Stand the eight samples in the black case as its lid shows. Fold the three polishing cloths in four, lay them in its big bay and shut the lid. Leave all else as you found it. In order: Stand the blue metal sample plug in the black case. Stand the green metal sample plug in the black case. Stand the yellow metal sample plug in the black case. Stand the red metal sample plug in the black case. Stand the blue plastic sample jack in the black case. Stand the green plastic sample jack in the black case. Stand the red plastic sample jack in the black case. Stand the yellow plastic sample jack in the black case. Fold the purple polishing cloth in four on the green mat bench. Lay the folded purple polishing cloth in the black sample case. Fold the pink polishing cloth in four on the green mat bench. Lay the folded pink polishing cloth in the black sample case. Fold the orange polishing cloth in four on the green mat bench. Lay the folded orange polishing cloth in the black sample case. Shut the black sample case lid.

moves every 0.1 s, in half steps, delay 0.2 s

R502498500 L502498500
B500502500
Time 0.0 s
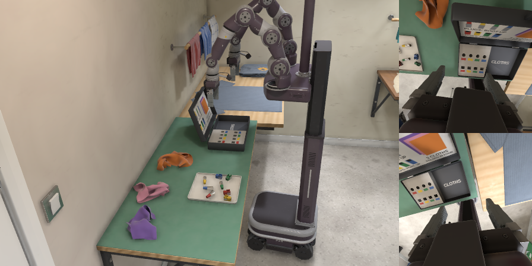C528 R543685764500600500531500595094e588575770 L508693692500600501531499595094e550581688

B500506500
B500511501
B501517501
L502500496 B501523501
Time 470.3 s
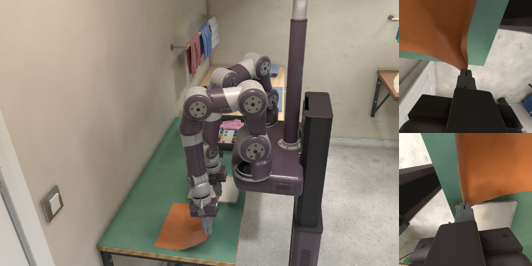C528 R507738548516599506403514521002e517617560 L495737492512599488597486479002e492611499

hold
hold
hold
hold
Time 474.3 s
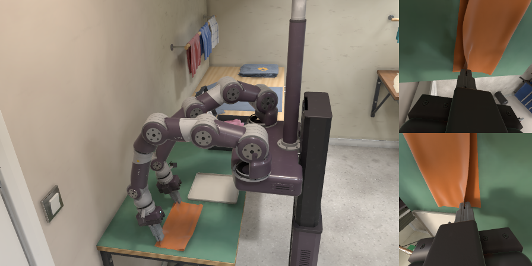C528 R461756562532595502407531520002e486650572 L447756506528595485593469480002e457637510

R489512505e488514503 L488514503e500514500
R493510505 L490512501
R495506505 L492510501
R498502504
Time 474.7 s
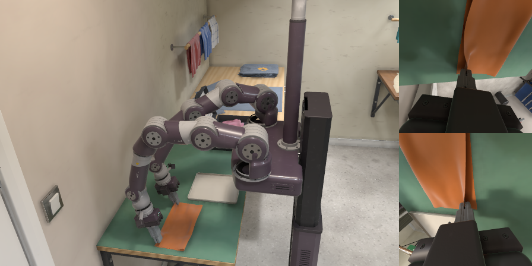C528 R459759562532595502407531520002e484652573 L444759506528595485593469480002e456641510

hold
hold
hold
L502498502
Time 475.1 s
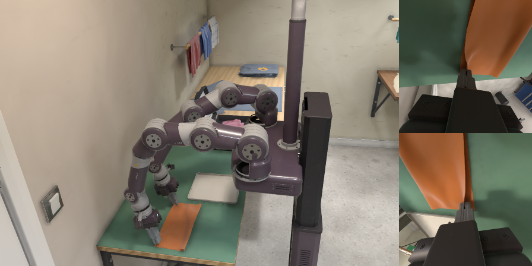C528 R458760563532595502407531520002e484653573 L443759506528595485593469480002e456642510

hold
R502498500500500500518 L502498502498500500518
L500496502
R500496502e492496499
R498496504e490494501 L498496502
R491492505500500502500 L490492503502500502500
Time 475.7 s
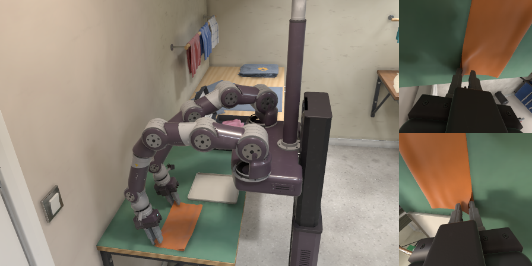C528 R458759563532595502407531520020e484653573 L443759506528595485593469480020e456642511

R479486509501500506500 L477486507503500506500
R471472511503500512506 L471472507501500510506
R471456513504500516500 L473456509502500516500
R480438515504500520506 L479438507504500520504
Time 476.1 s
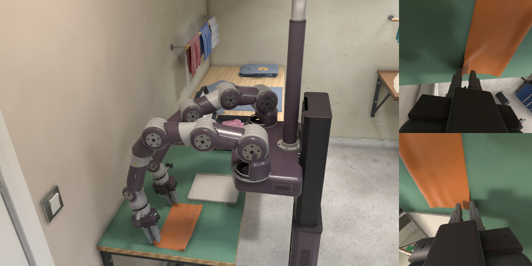C528 R455758564530596502406528520020e483650573 L440757507526596486594472480020e456640511

R494424515505500522500 L491424505507500521500
R503434510504500518500 L500434502504500518500
R504464504 L504464502
hold
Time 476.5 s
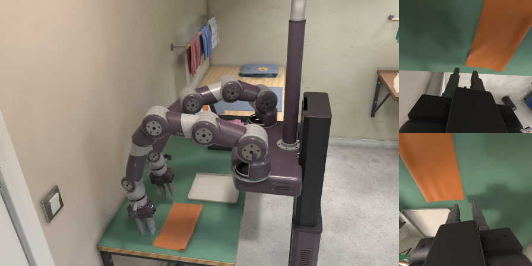C528 R451745567516599505403514521030e486633574 L435744508512599489597486479029e460624510

hold
R500500502 L500500500500500500500
hold
R511494509500504502500 L506498501500496502500
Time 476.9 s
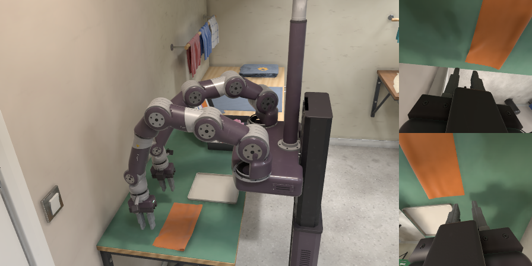C528 R451742567514599506403513521030e486632574 L435742508510599489597487479029e460623510

R522492519498512504500 L510498501502488502500
R532488532499522506503 L512498501502478504504
R541484543499530506500 L516498498504472504500
R548480551499534506500 L518498498505468505503
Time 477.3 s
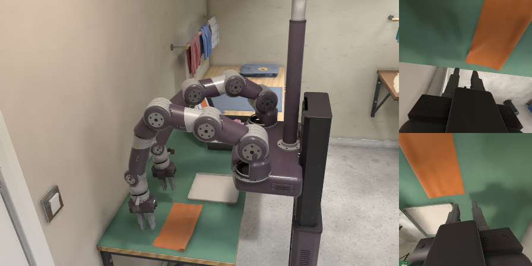C528 R454741570512599504405510529033e487628576 L437742508510599491599489487033e461623509

R552480552499534508500 L520498498505466505500
R552482550499534508504 L520498498503464506503
R550482550499536506500 L518498498503464506500
R550484550501536506500 L518498498503466506500
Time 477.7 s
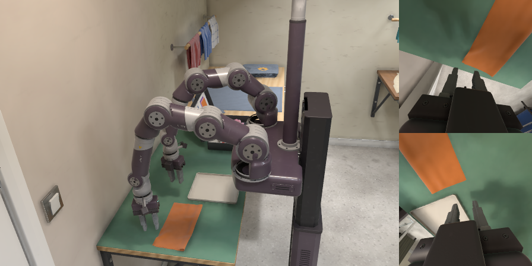C528 R463738580507600501413506549037e492619584 L440742507508600495599492508039e461621507

R552486550500534504500 L518500498503466506500
R554488550500534504500 L518500498503466506504
R554488548502536504500 L518502498500466504500
R554488546502536502503 L518504498500466504500
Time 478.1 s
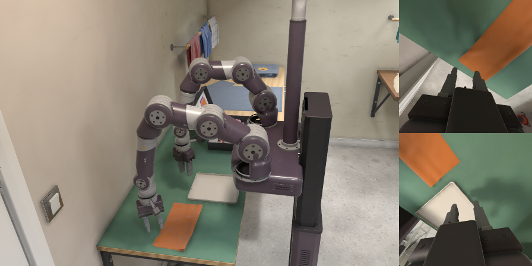C528 R473735590503600499428503569037e497612592 L443743506504600499594496533043e462619505

R554490546502536502500 L518506498500466504500
R554492546502536502500 L518508498500466504504
R554492544500536500500 L518508500500466502500
R556494544500536500500 L516510500500464500500
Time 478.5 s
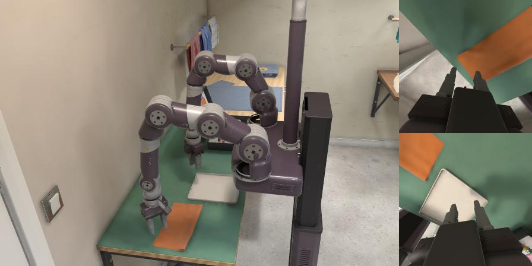C528 R484733600500600500449500586040e502608599 L446744506502600500583499555047e462619504

R556494544500536500500e533494536 L516512500502464500500e496506500
R557496542502534500503 L518514500502466500504
R555496542500534500500 L516514500500466502500
R555496542500536498500 L516514500500466500500
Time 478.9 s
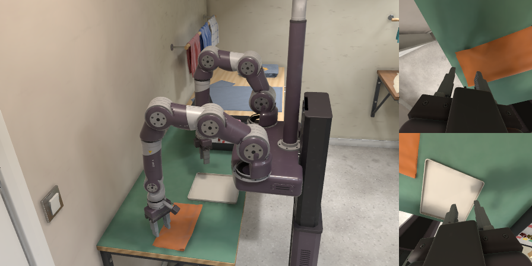C528 R496732611500600500476500597043e508606607 L450747506501600501564498577051e462621504

R555496542500536498500 L516514502502466500500
R555498542500536500500 L516516502502466500500
R557498540500536500500 L516516500502468500500
R550498534500532500500 L514518498502470500503
